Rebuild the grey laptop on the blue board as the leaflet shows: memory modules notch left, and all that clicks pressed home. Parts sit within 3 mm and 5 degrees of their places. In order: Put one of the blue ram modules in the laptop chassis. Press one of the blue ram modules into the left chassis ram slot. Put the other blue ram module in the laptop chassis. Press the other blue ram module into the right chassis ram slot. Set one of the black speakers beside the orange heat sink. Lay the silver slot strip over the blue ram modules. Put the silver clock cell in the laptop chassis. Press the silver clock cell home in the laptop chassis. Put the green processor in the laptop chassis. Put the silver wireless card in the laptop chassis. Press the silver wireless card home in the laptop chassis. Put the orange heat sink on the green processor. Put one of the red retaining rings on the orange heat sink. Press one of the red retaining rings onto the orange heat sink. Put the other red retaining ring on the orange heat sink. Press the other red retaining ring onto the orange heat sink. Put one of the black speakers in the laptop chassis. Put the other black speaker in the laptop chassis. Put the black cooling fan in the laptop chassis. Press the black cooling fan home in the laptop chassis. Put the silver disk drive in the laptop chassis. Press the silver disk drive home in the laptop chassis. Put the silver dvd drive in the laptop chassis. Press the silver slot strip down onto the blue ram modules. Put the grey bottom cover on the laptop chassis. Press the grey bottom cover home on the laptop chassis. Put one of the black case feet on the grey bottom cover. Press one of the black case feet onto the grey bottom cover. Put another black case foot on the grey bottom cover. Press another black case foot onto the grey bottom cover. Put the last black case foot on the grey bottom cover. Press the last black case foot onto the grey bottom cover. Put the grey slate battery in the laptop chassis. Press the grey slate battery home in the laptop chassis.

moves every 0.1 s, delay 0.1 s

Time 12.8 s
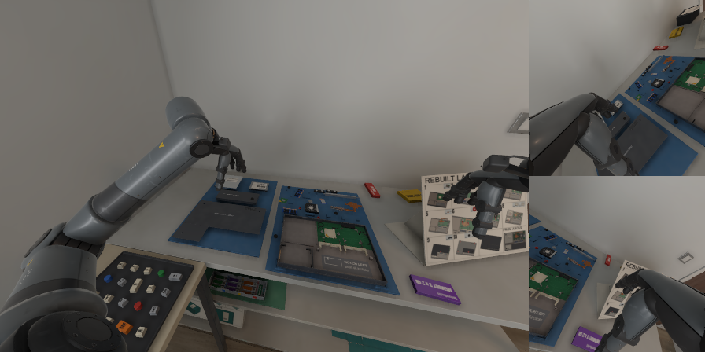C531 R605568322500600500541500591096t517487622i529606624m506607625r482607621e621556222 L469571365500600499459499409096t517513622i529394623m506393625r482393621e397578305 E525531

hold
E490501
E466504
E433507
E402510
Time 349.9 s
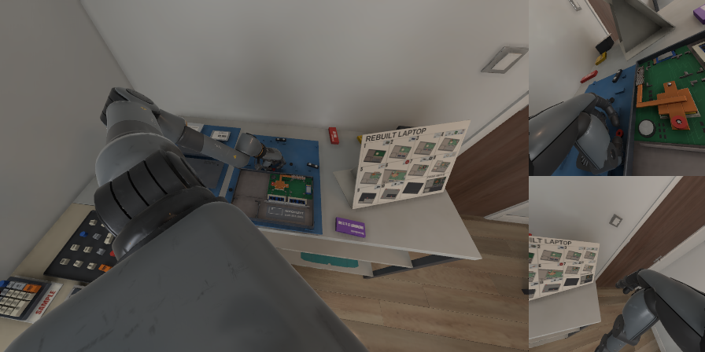C555 R634559276500600500573500568096t517487622i529606623m506607625r482607621e610546178 L505664376503600502410503457007t517470608i525438608m506456575r487460567e421561334 E548555

L499505499499500501500
Li500499501
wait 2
L498504499t500495500i500504501
hold
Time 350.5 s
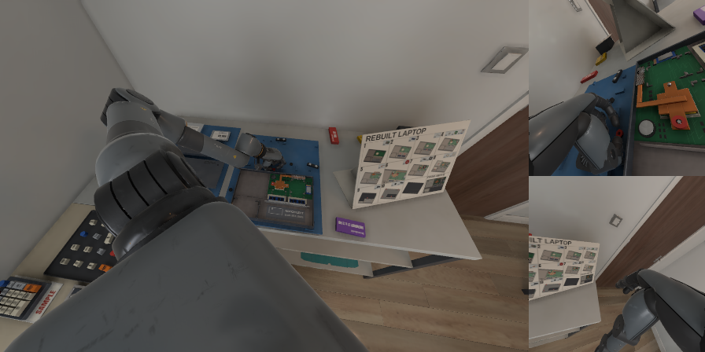C555 R634559276500600500573500568096t517487622i529606623m506607625r482607621e610546178 L506664376503600501410504457007t517470607i525438608m506456575r487460567e421561334 E548555

hold
L500502499t500497500i499505500
hold
Lt501502500i500501499
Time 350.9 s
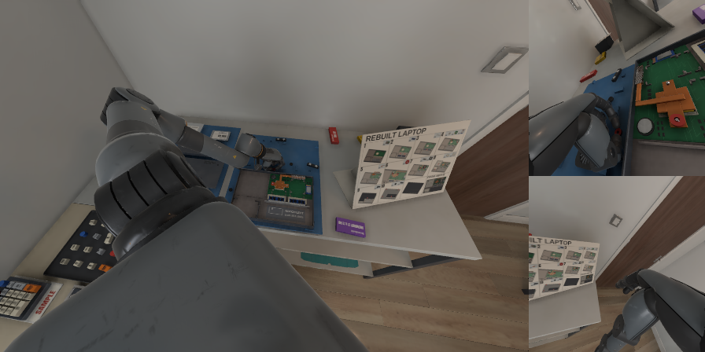C555 R634559276500600500573500568096t517487622i529606623m506607625r482607621e610546178 L505665375502600501410503457001t517467607i525442609m506456575r487460567e421561334 E548555

Lt501500499i500502498m500500499r500500499
Lt501498499i500503498m500500497r500500497
L499500499
L499493499t501496500m500500497r500500497
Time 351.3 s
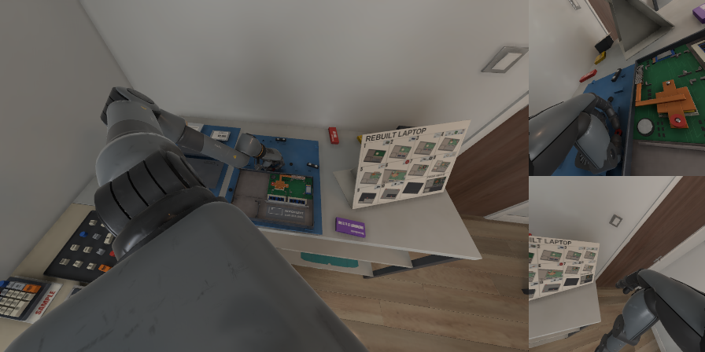C555 R634559276500600500573500568096t517487622i529606623m506607625r482607621e610546178 L505665375502600501410502457002t517467607i525443608m506456574r487459566e421561334 E548555

L500484500t501496499i500504498m500500497r500500497
L501477500t501495498i500505498m500500497r500500497
L501476498500498500500t501494498m500500497r500500497
L503479492500489500500t501493497i500506497m500500497r500500497
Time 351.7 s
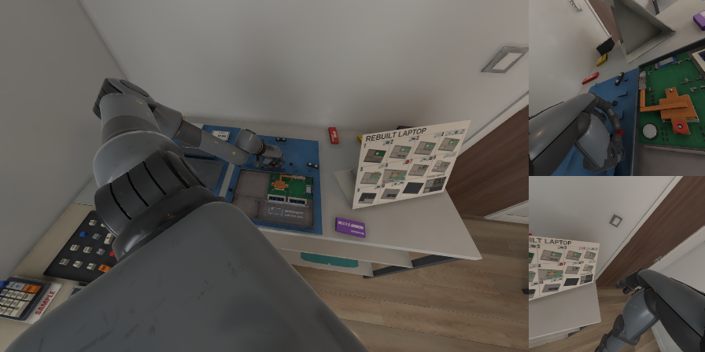C555 R634559276500600500573500568096t517487622i529606623m506607625r482607621e610546177 L505659375502600501410502457000t517467607i525444609m506456570r487459562e420555334 E548555

L506484486500480500500m500500497
L508491482500475500500m500500497r500499498e493509494
L509496481500473500500
L510499481500472500500m500500497r500499498
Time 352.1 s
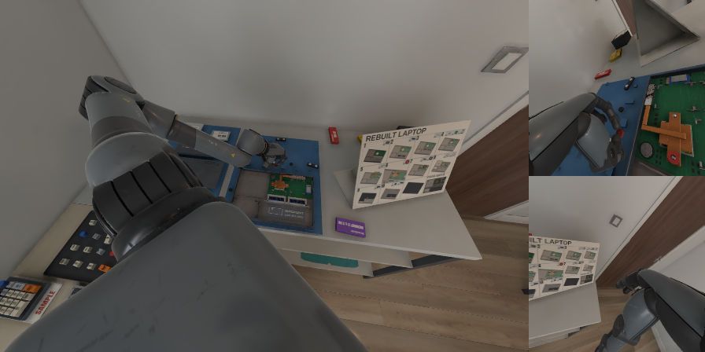C555 R634558276500600500573500568096t517487622i529606623m506607625r482607621e610546178 L507652370502600501424502435000t517466608i525444609m506456566r487459559e417554332 E548555

L509501481500472500500
L509500481500472501500
L509500480500472501500m500499499r500499499
L509501480500472501500e517539498
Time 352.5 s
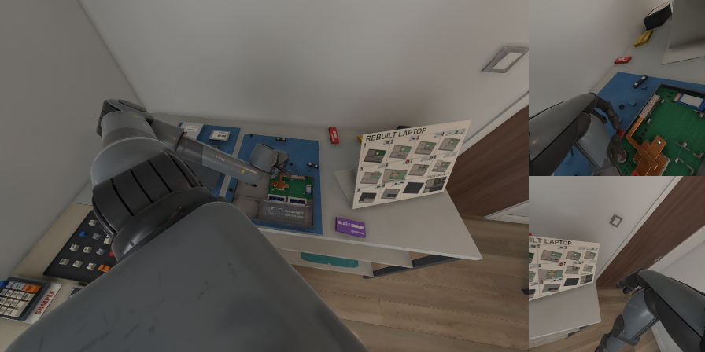C555 R634558276500600500573500568096t517487622i529606623m506607625r482607621e610546178 L511651361501600502459502409000t517466607i525444609m506456564r487458557e418567330 E548555

L509501480500472501500
L510502480500473501500
L509505482500474501500
L506510487500482501500
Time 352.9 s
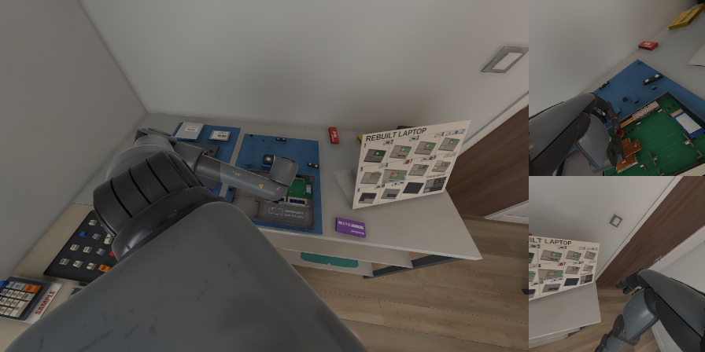C555 R634559276500600500573500568096t517487622i529606623m506607625r482607621e610546178 L515652352500600502500502400001t517466607i525444609m506455563r486457556e426585328 E548555

L503515493500491501500
L501511498
hold
hold
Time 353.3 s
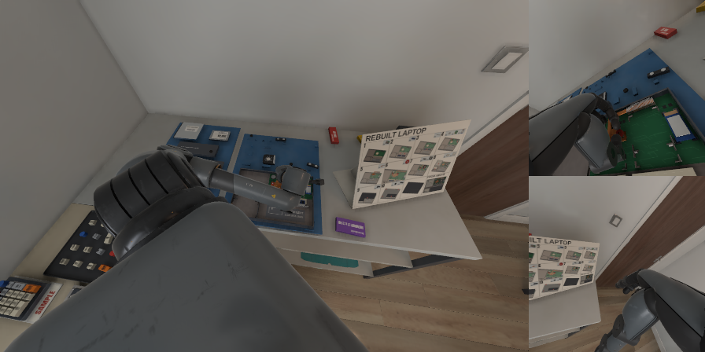C555 R634559276500600500573500568096t517487622i529606623m506607625r482607621e610546178 L517656349499600502518503402001t517466607i525444609m506455563r486457556e433594325 E548555

hold
hold
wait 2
L499501499
L499503498
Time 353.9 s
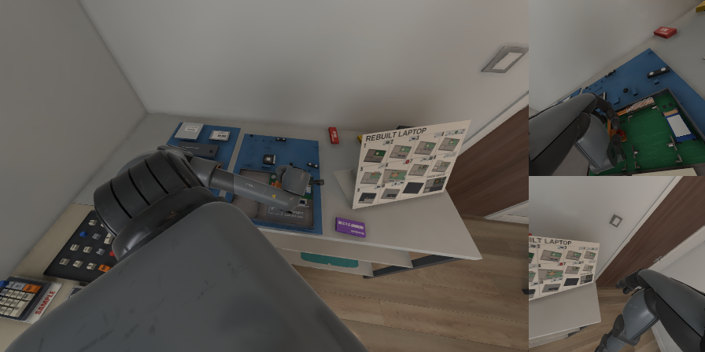C555 R634558276500600500573500568096t517487622i529606623m506607625r482607621e610546178 L517656349499600502518502402001t517466607i525444609m506455563r486457556e433594325 E548555

L499504499
L500503500
L500502500
hold
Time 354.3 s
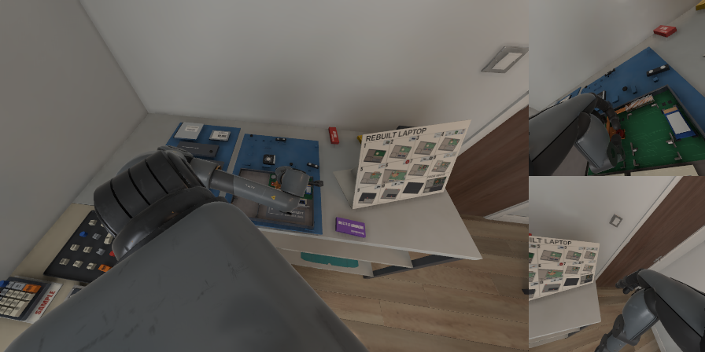C555 R634558276500600500573500568096t517487622i529606623m506607625r482607621e610546178 L517658349499600502518503402001t517466607i525444609m506455563r486457556e433595325 E548555

hold
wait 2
L500501500
hold
L500501499
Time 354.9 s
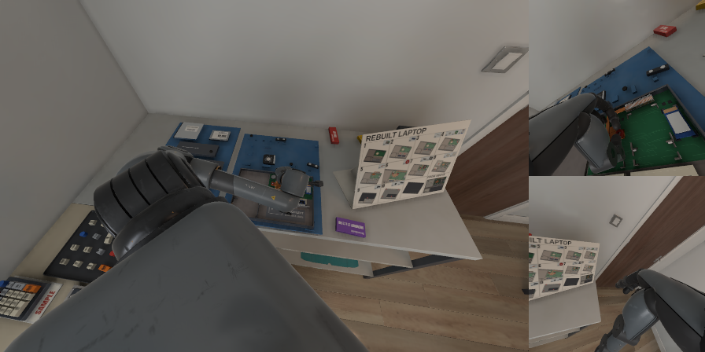C555 R634558276500600500573500568096t517487622i529606623m506607625r482607621e610546178 L517658349499600502518502402001t517466607i525444609m506455563r486457556e433595325 E548555

Lt501495498i500505498
Lt500498499i500502499
Lt500501500i500499500
Lt500502500
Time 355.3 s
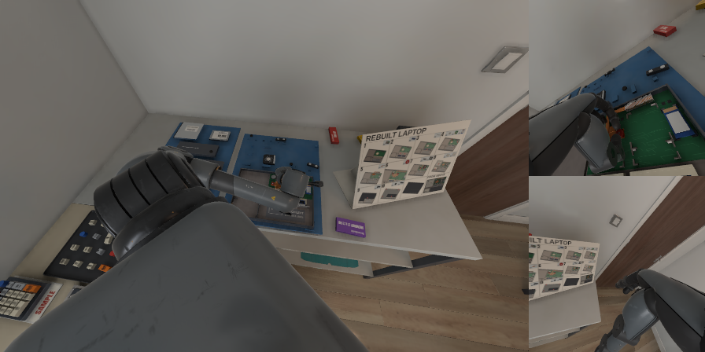C555 R634558276500600500573500568096t517487622i529606623m506607625r482607621e610546178 L517658348499600502518502402001t517466607i525443609m506455563r486457556e433595325 E548555

Lt500503500i500498500
Lt500504500i500497500
Lt500504500i500495500
Lt500502500i500495500m500501504r500501503
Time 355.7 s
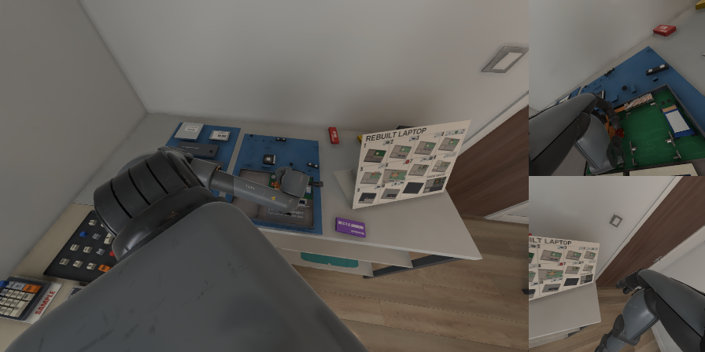C555 R634559276500600500573500568096t517487622i529606623m506607625r482607621e610546178 L517658348499600502518502402004t517469607i525441609m506455563r486457556e433595325 E548555

Li500497500m500500506r500502506
Lm500499507r500503507
Lm500500506r500501506
Lm500500505r500500505
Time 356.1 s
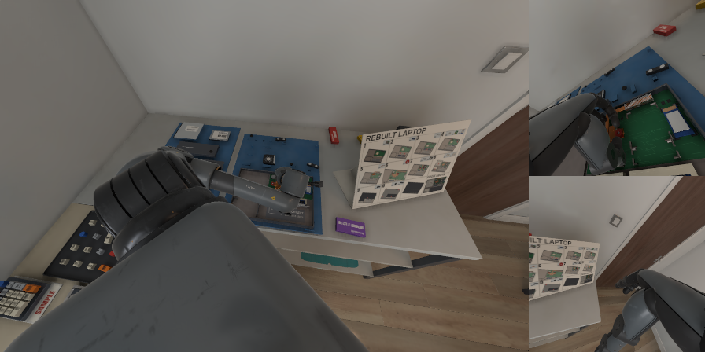C555 R634558276500600500573500568096t517487622i529606623m506607625r482607621e610546178 L517658348499600502518502402008t517471607i525437609m506455568r487459562e433595325 E548555

Lm500501504
hold
Lm500501502
L500499501
L500496503500500499500
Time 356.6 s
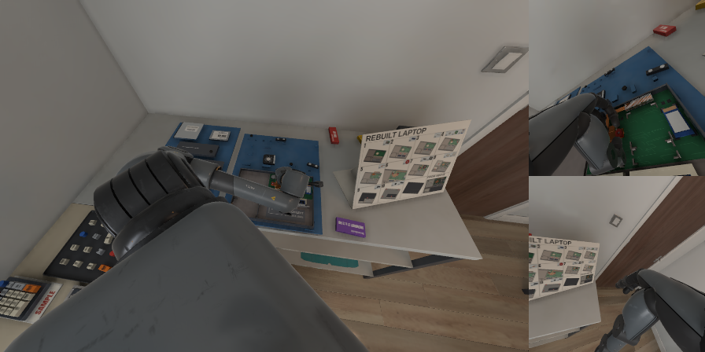C555 R634558276500600500573500568096t517487622i529606623m506607625r482607621e610546178 L517658348499600502518502402008t517471607i525437609m506456574r487459566e433595325 E548555

L500494506501500497500e496493504
L500496509502500495500
L500499510502500494500
L500500507
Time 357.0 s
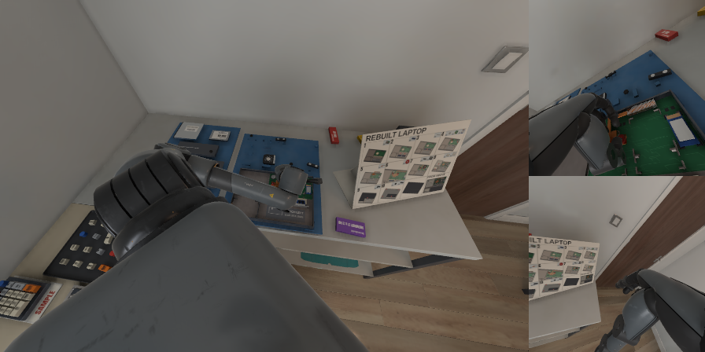C555 R634558276500600500573500568096t517487622i529606623m506607625r482607621e610546178 L517657351503600504518503402008t517471607i525437609m506457575r487459566e431592326 E548555

L500500503501500499500
hold
hold
hold
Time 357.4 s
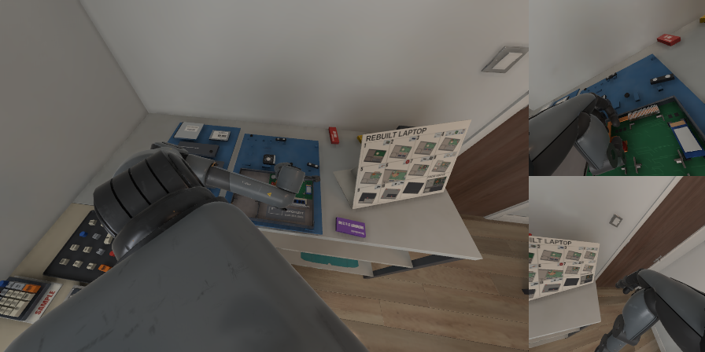C555 R634558276500600500573500568096t517487622i529606623m506607625r482607621e610546178 L517657353506600505518504402008t517471607i525437609m506457575r487459566e430592326 E548555

hold
L499503500
L500507500
L500509499
L499511499t501500501
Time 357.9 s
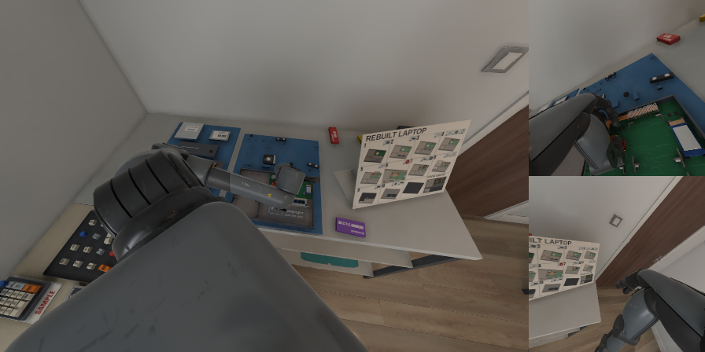C555 R634558276500600500573500568096t517487622i529606623m506607625r482607621e610546178 L517658353506600505518504402007t516470606i525437609m506457575r487459566e430592325 E548555

L499514500
L499515501
L499514502t501503505
Lt501503506
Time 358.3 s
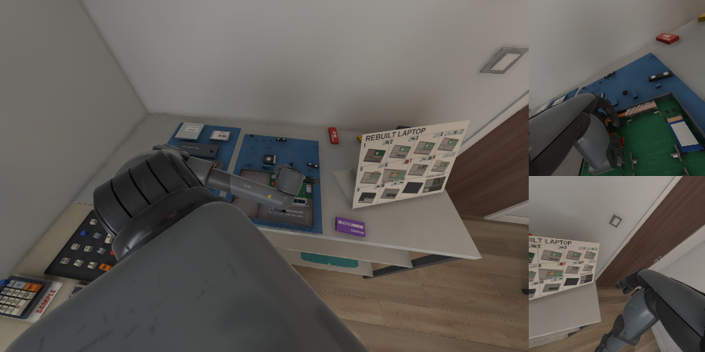C555 R634558276500600501573500568096t517487622i529606623m506607625r482607621e610546179 L518659353507600506518504402005t517468603i525437609m506457575r487459566e431593326 E548555

Lt501504507
Lt502505508
hold
Lt502506509
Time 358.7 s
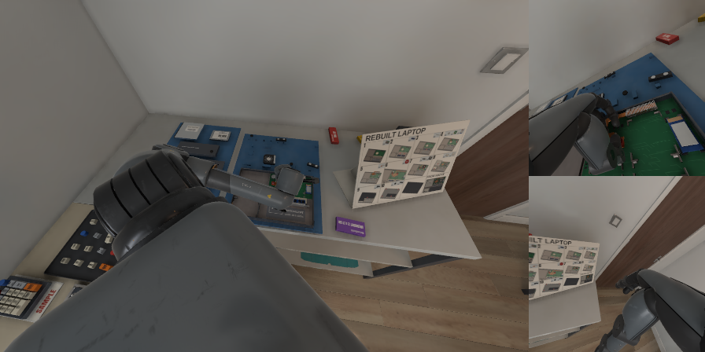C555 R634558276500600501573500568096t517487622i529606623m506607625r482607621e610546179 L518659354507600505518504402005t517468604i525437609m506457575r487459566e431593326 E548555

L499513502t502510508i500497500
L499508502t503518508i501491500
L499502502t503523506i501489500
L501494500t503522505
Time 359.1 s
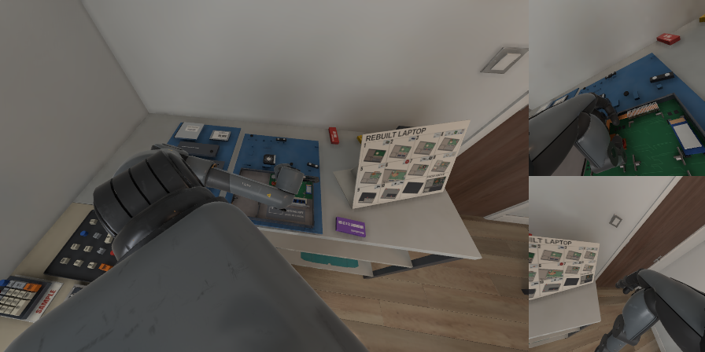C555 R634558276500600500573500568096t517487622i529606623m506607625r482607621e610546178 L517658354507600505518504402011t518472608i526432609m506457575r487459566e430593326 E548555

L501487498t501518502e499494504
L500483499
L500484499t498495497
L499491499t497491497
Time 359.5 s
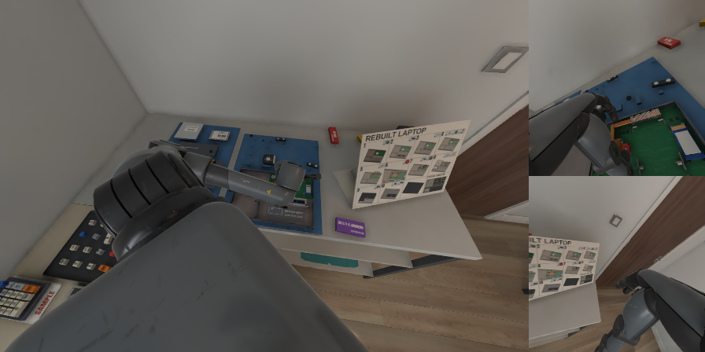C555 R634558276500600500573500568096t517487622i529606623m506607625r482607621e610546178 L517652353506600505518504402035t520492611i526426609m506457575r487459566e429591326 E547555

hold
hold
Lt500498499
hold
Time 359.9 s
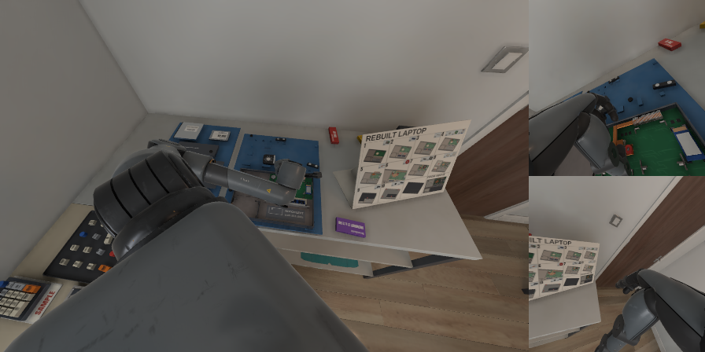C555 R634558276500600500573500568096t517487622i529606623m506607625r482607621e610546177 L517651353506600505518504402026t517483608i526426609m506457575r487459566e429590326 E548555

hold
hold
hold
L500498509500506500500t500506503i501494503
L500494519500512500500t500509507i501491507
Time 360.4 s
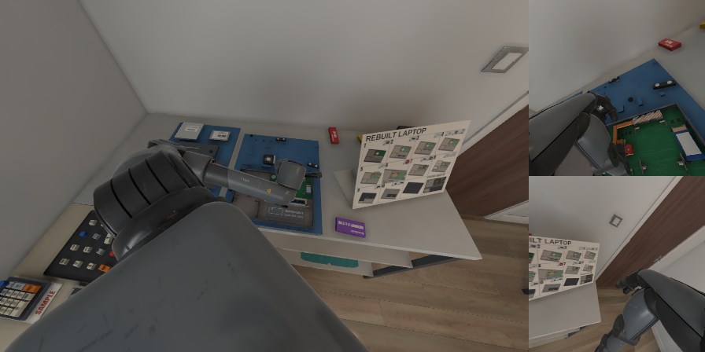C555 R634558276500600500573500568096t517487622i529606623m506607625r482607621e610546178 L517651353506600505518504402025t517482607i526426609m506457575r487459566e429590326 E548555

L500491529499519501500
L500489536499525502500
L500487540500527501500
L500486541500528501500e491458511
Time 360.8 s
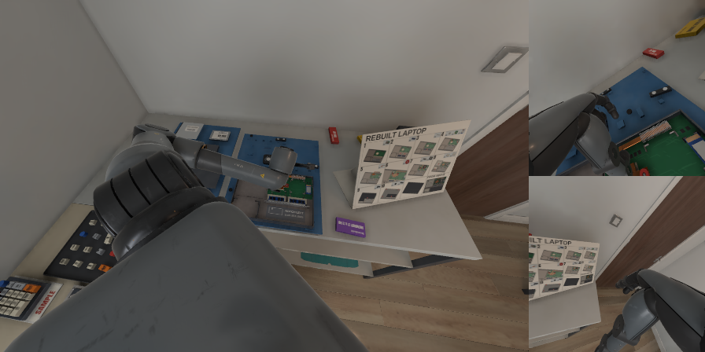C555 R634558276500600500573500568096t517487622i529606623m506607625r482607621e610546178 L517648364505600502491503400038t517491614i527417616m506457575r487459566e424578330 E548555

L499486541499528501500
L500485542499528501500
L500485542500528501500
L500486542501527501500
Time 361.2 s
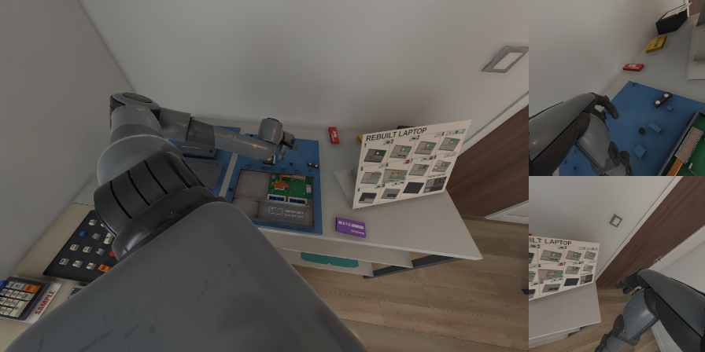C555 R634558276500600500573500568096t517487622i529606623m506607625r482607621e610546178 L517642382504600499450501413038t517491614i527417616m506457575r487459567e422562335 E548555

L500487538501525501500
L500488534501523501500e516483511
L499489533501521501500e518490511
L499489533501521501500e521499511
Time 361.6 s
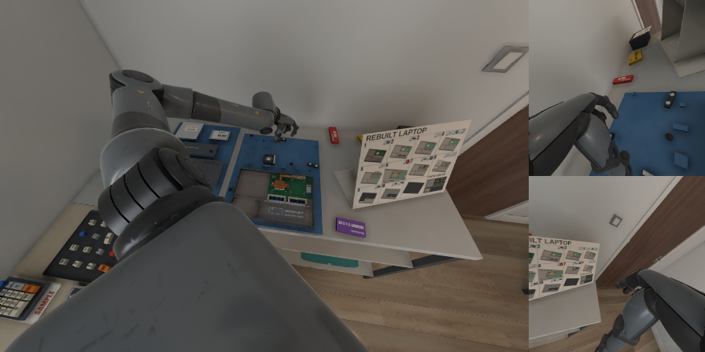C555 R634558276500600500573500568096t517487622i529606623m506607625r482607621e610546178 L517636399502600498421500439038t517491614i527417616m506457575r487459567e428553339 E548555

L500490531501522502500e524509511
L500489534501523502500
L500488536501525502500
L501489531501522501500
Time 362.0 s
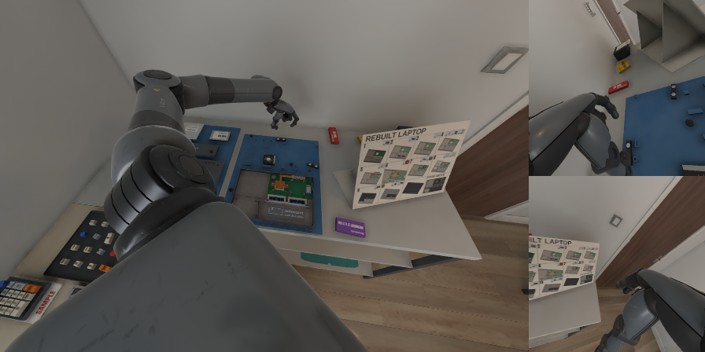C555 R634559276500600500573500568096t517487622i529606623m506607625r482607621e610546178 L517632414499600499406499467038t517491614i527417616m506457575r487459567e439557344 E548555

L501494521501516501500
L499496511501509501500
hold
hold
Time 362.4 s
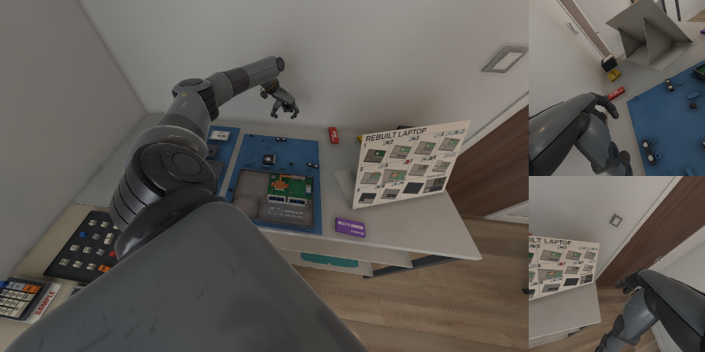C555 R634559276500600500573500568096t517487622i529606623m506607625r482607621e609546177 L517628423499600500400499492038t517491614i527417616m506457575r487459567e454562347 E548555

hold
hold
hold
R500501500 L500501500
